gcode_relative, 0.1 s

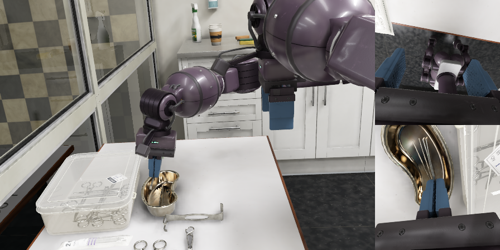R 870 -3 85, 16 1 -99, 99 2 16, 2. L 595 195 285, 0 0 -100, 0 -100 0, 94. Camera 692 864 505, 9 -94 -33, -99 -7 -8

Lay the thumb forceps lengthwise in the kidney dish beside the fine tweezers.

T1 G91 G1 X-0.4 Y-0.2 Z-9.3 A-0.2 B-0.2 C0.0 S0.0
